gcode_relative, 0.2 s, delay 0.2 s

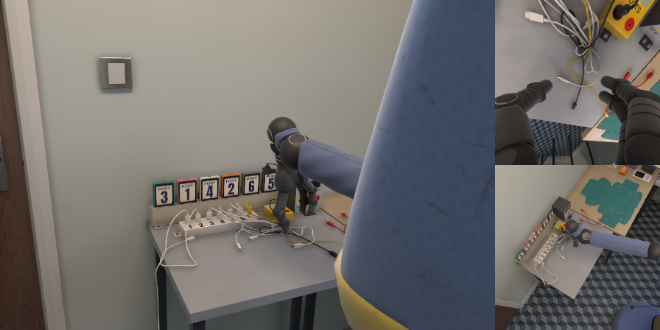R 729 -535 88, -8 -24 -97, 11 -97 23, 86, tips 0 -57 177, 15 51 178, -15 52 178. Base. Camera 48 349 602, 67 -67 -31, -70 -72 4

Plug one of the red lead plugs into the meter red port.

G91 G1 X3.6 Y-22.3 Z0.7 A3.5 B1.7 C19.3 S56.2
M100 (thumb) 0.0 7.7 -8.0
M100 (index) 0.0 -7.5 -6.7
M100 (middle) 0.0 -7.2 -9.2
